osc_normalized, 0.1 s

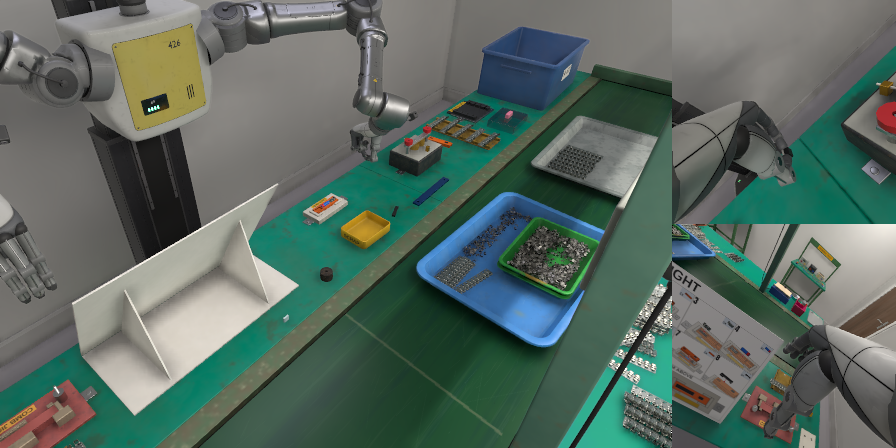R 493 -500 1050, 0 0 -100, 100 0 0, 104, tips 9 -10 133, 25 112 135, 7 113 135, -11 113 131. L 453 412 819, -3 1 -100, 98 -21 -3, 1, tips 18 -38 122, 19 -63 124, 7 -47 71, -11 -45 64. Base. Camera 1194 -587 1552, -51 59 -62, 76 65 0

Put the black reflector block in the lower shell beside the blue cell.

[0.000, 0.000, 0.000, 0.000, 0.000, 0.000, -1.00, 0.000, 0.000, 0.000, 0.000, 0.000, 0.000, 0.000, 0.000, 0.000, 0.000, 0.000, 0.000, 0.019, -0.135, 0.033, 0.002, -0.003, 0.025, 1.00, 0.000, 0.000, 0.000, 0.000, 0.000, 0.000, 0.000, 0.000, 0.000, 0.000, 0.000, 0.000, 0.000, 0.000, 0.000]
